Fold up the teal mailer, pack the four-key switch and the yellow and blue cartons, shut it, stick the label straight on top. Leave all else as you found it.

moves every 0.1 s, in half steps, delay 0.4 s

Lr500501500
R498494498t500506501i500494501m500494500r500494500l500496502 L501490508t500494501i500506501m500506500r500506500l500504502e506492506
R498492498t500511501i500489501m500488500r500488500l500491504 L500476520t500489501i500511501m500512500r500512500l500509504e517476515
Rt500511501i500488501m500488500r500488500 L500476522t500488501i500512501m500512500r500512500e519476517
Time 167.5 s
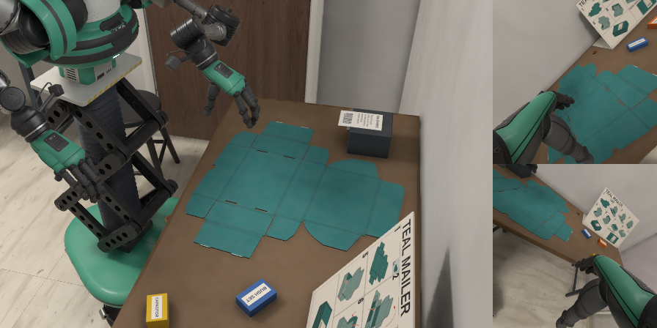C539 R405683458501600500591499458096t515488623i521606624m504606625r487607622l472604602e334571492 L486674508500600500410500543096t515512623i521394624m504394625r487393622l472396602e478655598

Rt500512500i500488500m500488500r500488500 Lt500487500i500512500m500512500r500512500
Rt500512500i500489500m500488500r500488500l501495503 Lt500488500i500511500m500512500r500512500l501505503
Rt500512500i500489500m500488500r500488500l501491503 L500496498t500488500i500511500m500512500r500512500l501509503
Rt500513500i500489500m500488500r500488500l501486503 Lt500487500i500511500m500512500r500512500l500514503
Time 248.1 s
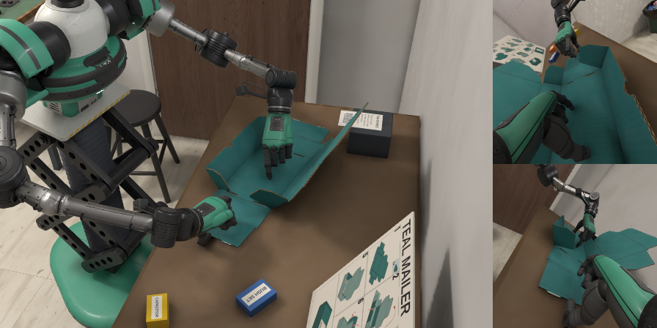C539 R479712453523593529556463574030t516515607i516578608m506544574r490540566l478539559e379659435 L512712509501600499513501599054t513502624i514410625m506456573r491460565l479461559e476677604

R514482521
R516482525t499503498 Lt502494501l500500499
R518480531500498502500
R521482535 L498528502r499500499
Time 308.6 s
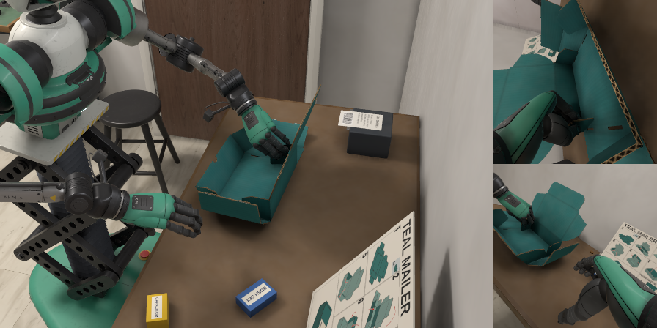C539 R458694436528593523596472499086t515497625i521597626m504597625r488598622l473595607e344633405 L516706513564576503493502600000t511461623i522450625m505449624r487447621l473451609e448683609

R523494564497518486500
R523486566496522478500
R525484570494526476500e543600517
R528490572490528479500
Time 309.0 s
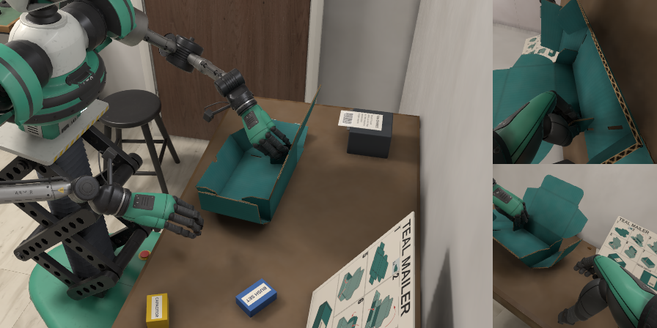C539 R460699446534592521594468486086t515497625i521597626m504597625r488598622l473595607e347643404 L516706513564576503493502600000t511461623i522450625m505449624r487447621l473451609e448683609

R532494572487528483500
R533500570487528487500t500499500i500501500m500501500r500501500l499504498
R537502561487526493500i500502500
R540502547488520497500
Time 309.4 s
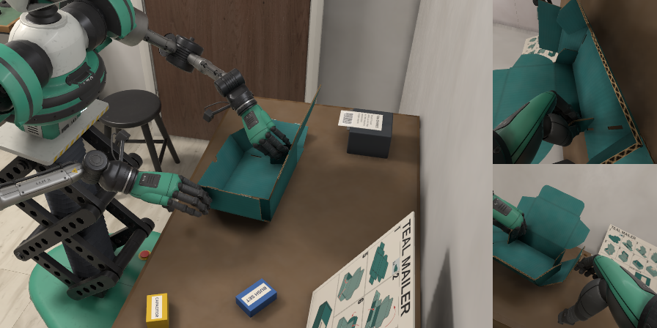C539 R464696460550586510584454472086t515497625i521597626m504597625r488598622l473594607e356664408 L516706513564576503492502600000t511461623i522450625m505449624r487447621l473451609e449683609

R544502523492512499500
R548504500496506500500e540510521
R551504486i501500500e531498508
R547502484500502500500e524496504
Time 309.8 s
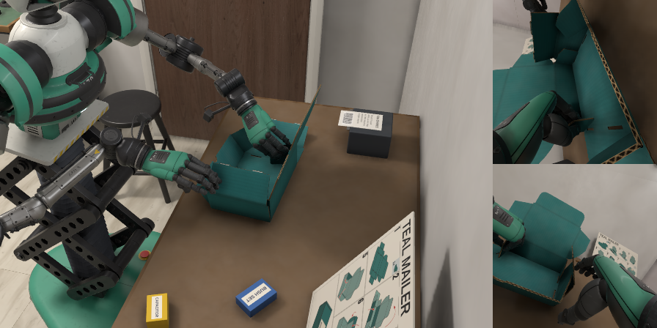C539 R471695472558581493573445460088t515496625i520599625m504598625r488598622l473595607e372687424 L516706513564576503492502600000t511461623i522450625m505449624r487447621l473451609e449683609

R529502490i501499500e514500503
hold
R506504498t501503500
hold
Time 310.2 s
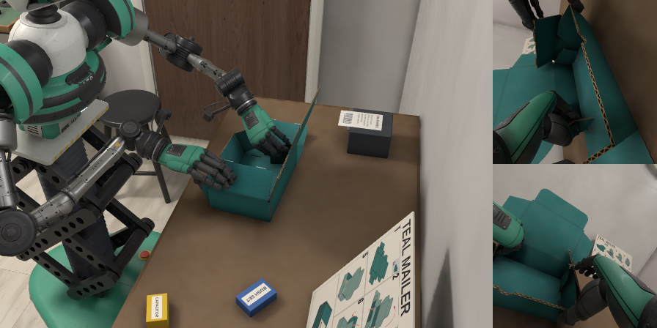C539 R480695472558581488571443458090t515494624i521599625m504598625r488599622l473595607e379688427 L516706513564576503493502600000t511461623i522450625m505449624r487447621l473451609e448683609

R508504499498496502500m500501500r500501500l499504498
R510506505496484504500
R515506507495472508500i500501500l499505498
R517508509495466512500
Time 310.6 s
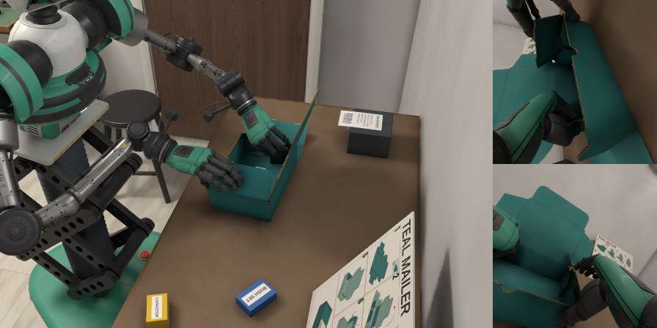C539 R482695471558581488570443457090t515494624i521599625m504598625r488599622l473595607e380689427 L516706513564576503493502600000t511461623i522450625m504449624r487447621l473451609e449683609

R519510511493466515500t501502501
R517510513493468517500i501500500
R517510515492470521500t501501501i501501500m500502500r500502500l500501499
R517512513490474525500t501501501i501502500m500503500r500503500l500502499
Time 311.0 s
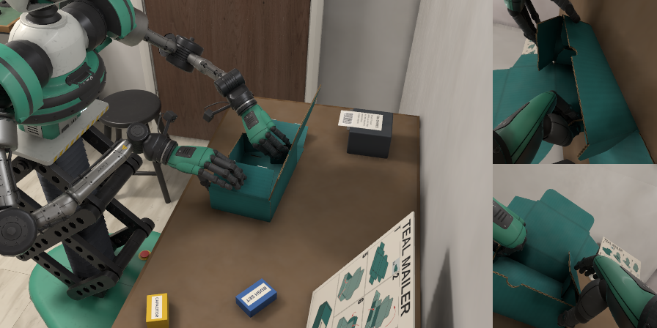C539 R484696473556583493578445469090t515494624i521599625m504599625r488599622l473597606e379684423 L516706513564576503493502600000t511461623i522450625m504449624r487447621l473451609e449683609

R519512511486480527500e544472495
R517512511484484531500
R517514507487488533500t501502500i500501500m500501500r500502500l500502499
R516516503491492535500t500502500
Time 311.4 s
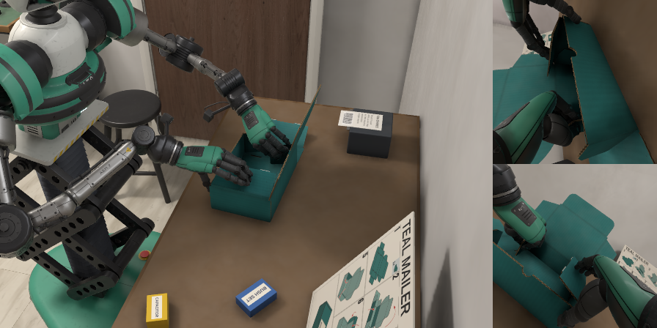C539 R486697475545589499589455491094t515492624i521601625m504600625r488600622l472599605e383679419 L516706513564576503492502600000t511461623i522450625m504449624r487447621l473451609e449683609

R516512501493496535500m501501501
R512506497492502533500
R510500493490506531500
R507496491486510527500t499503500m500499500r499499500
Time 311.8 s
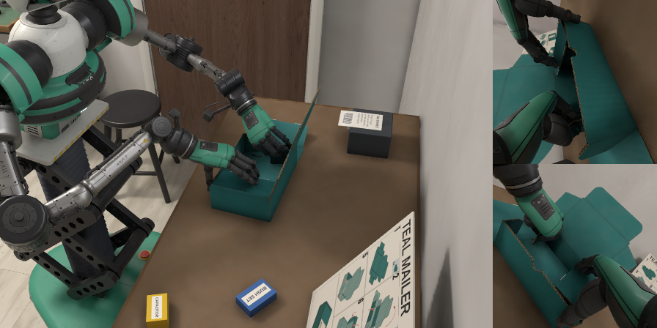C539 R488700477524597493597476504096t516490624i521603625m504603625r488603622l472602604e394674421 L516706513564576503492502600000t511461623i522450625m504448624r487447621l473451609e449683609

R505494490480512524500t498504500m499498500r498498500
R503502492473510520500
R504512496469510518500t498504501
R506516500469512518500m499497500r498497501 L502530504
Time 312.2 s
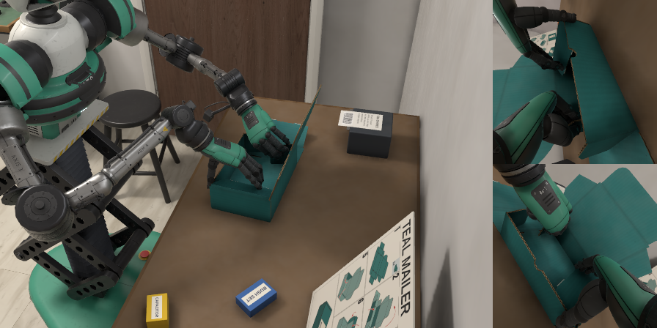C539 R489700477503599487600498504096t517490623i521603625m505605626r489605621l472602603e404671426 L516706514564576503492502600000t511461623i522450625m504448624r487447621l473451609e449683609

R508516499469516518500r498496501
R510516499471518518500e546482547
R510514497475518518500m500500501r498495501
R506510498485512511500m500501500r497495502
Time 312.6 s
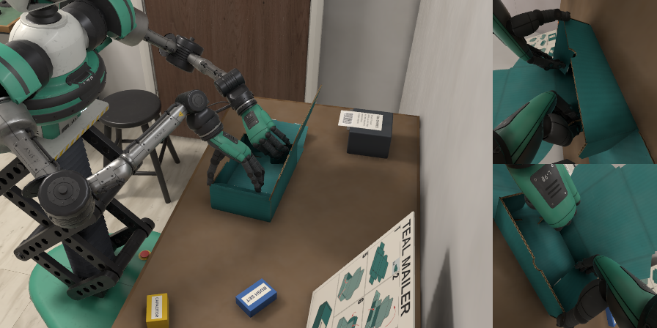C539 R488700476488594469599511496096t515493623i521603625m504605625r488606621l472602603e414668433 L516706514564576503492502600000t511461623i522450625m504448624r487447621l473451609e449683609

Rt501503500r497495502
Rr497494502
Rt502502501r497493502
Rt502502501
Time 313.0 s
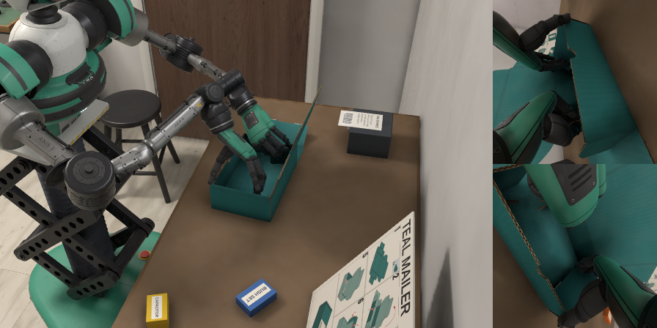C539 R489702476472584454596522482096t514492623i521603625m504603626r489606621l472602603e422665441 L516706514565576503493502600000t511461623i522450625m504448624r487447621l473451609e449683609

Rr497492502
hold
R502504494504502502500t502502500m500501500
R493504490510490501500t502500500i500502499m500503500r497495502l500502499
R485506485516478499500
R479506484520472498500t500498500
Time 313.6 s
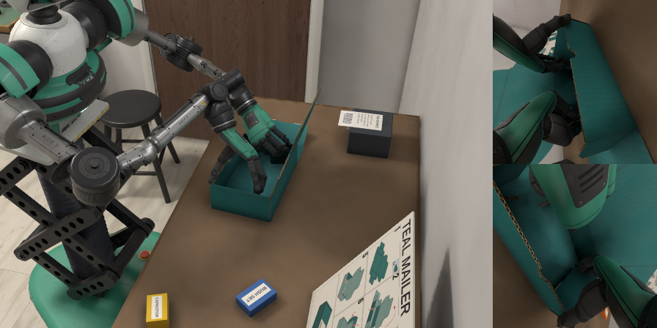C539 R489702476472584453596522482096t515492624i521603625m504603625r488606621l472602603e422665442 L516706514564576503493502600000t511461623i522450625m504448624r487447621l473451609e448683609

R477506484522470500500t499496500
R479506486522470500500t499496500r499494502
R481506485520472500500t499504501i500494501m500497500r501493501l500498501
R491506485520470502500m500495500r502494500l500497502
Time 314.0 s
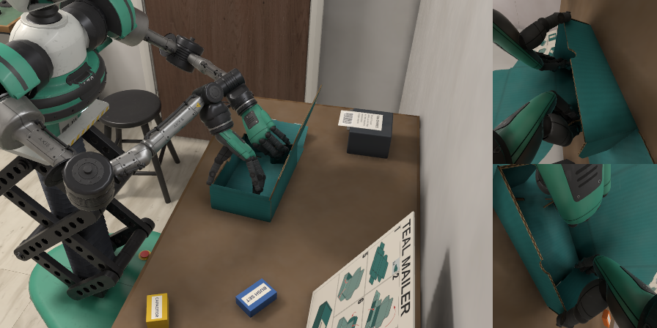C539 R487701475479587456598521495096t516492623i521605624m504606625r486607621l472604602e416666434 L516706514564576503493502600000t511461623i522450625m504448624r487447621l473451609e449683609

R499506482518470503500m500495500
R503506482518470503500t500502501i500498501m501500500r501495500l500497502
R503506482518468503500t500506501i500496501m500499500l500498501
R505506482518468503500t500511502i500493501m500498500
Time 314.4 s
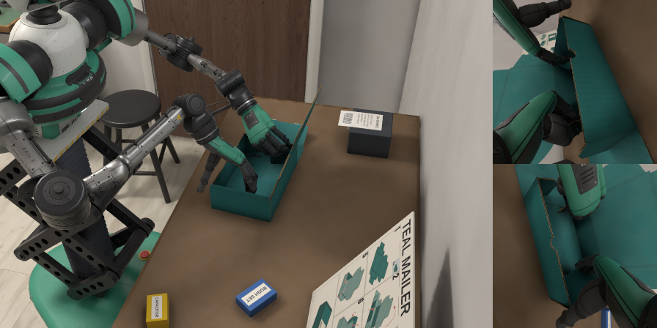C539 R483702473489593465596519521096t515490624i521602625m504604625r486606621l472603603e406667424 L516706513564576503493502600000t511461623i522450625m504448624r487447621l473451609e448683609

R505506484516468503500i500493501r500496501l500496502
R509508485514472501500t500502500i500497500r500497501l500496502
R511508487512476501500t500499500l500496502
R511508489510476503500m500499500
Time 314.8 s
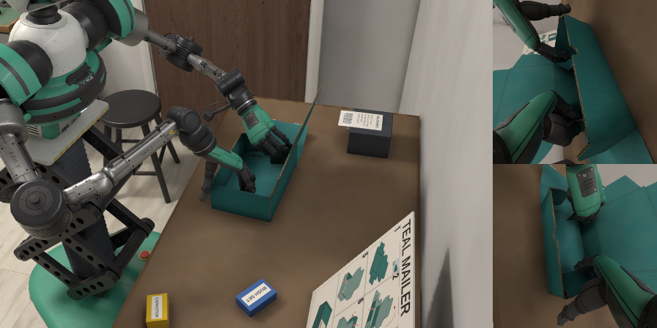C539 R483702470496597474588516545087t515498626i521597626m504602625r488602621l472600605e399667419 L516706513565576503493502600000t511461623i522450625m504448624r487447621l473451609e448683609

R513508489510476503500t500500499i500499500l500498501
R513508491510476501500
R513508491510478501500
R513506491510478501500t500501500i500498500m500498500l500499501e508496503
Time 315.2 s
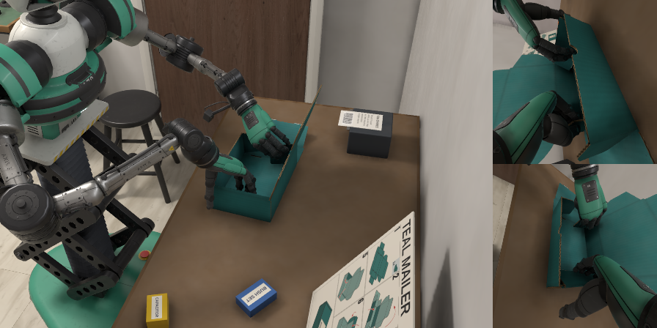C539 R484703467500598483576511564079t515502626i521592626m504600625r488600621l472595607e396667418 L516706513565576503492502600000t511461623i522450625m504448624r487447621l473451609e448683609

R513506491508478501500t500502500m500497500l501498501
R513506493506480504500i499497500
R514506495506484504500t500502500m500498500
R514506497504486502500t500502500i499497500l500499501
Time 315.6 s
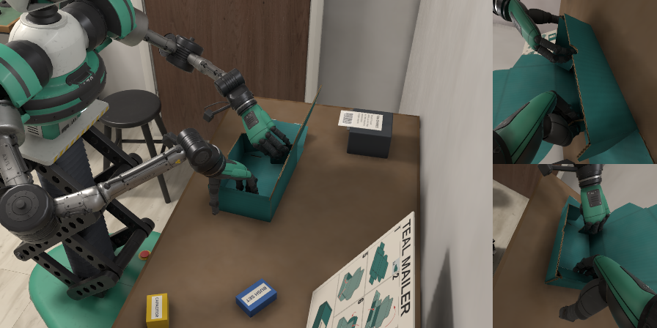C539 R486704466502599490564507577077t515503625i521592626m504599625r488599622l472594608e397667418 L516706513565576503492502600000t511461623i522450625m504448624r487447621l473451609e448683609

R514508495504486502500t500502500i500497500m500498500l500499501
R514508497504484502500i500497500
R516506497504484502500t500502500i500497500m500498500l500498501
R514506497504486504500i499497500
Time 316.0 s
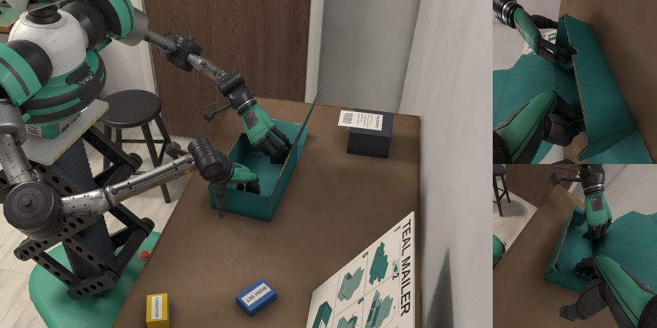C539 R488705465501600495552503585073t515505625i521590626m504596625r488599622l473592608e400667420 L516706513565576503492502600000t511461623i522450625m504448624r487447621l473451609e448683609

R514508497504488502500t500502500i499497500m500498500
R512506501502492502500t500502500i499496500l500499500
R512506501500496502500m500498500
R512506503500498500500t500502499l500499500
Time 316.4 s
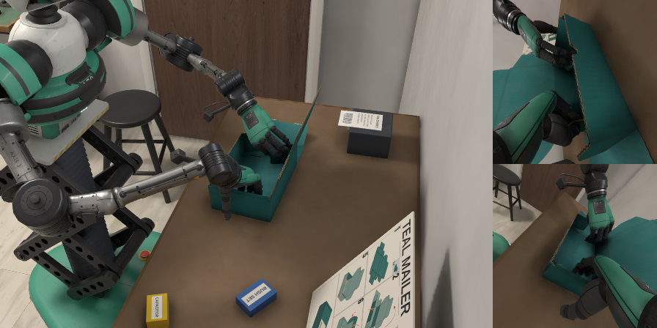C539 R491705465501600499541501591069t515507625i522589626m504594625r488599622l473589609e404667423 L516706513565576503492502600000t511461623i522450625m504448624r487447621l473451609e448683609

R510504503500498500500i500497500m500498500l500499500
R510504503500498500500t500502499i500496500m500498500l500498500
R510506503500498500500t500504500i500495500m500496500l500496500
R510506503498498500500t500504500i500494500m500496500l500496500
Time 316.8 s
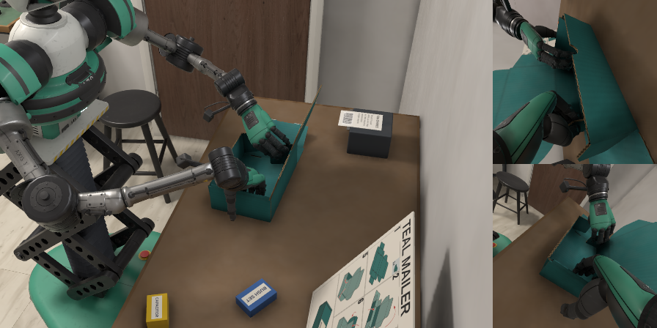C539 R492706465500600500536500593065t515509625i521587626m504592625r488599622l473588609e407667425 L516706513565576503492502600000t511461623i522450625m504448624r487447621l473451609e448683609

R510506503498498502500t500504500i500495500m500496500l500496500
R508504501500498502500t500504500i500495500m500496500l500497500
Rt500504500i500495500m500496500l500497500
Rt500504500i500495500m500496500l500497500
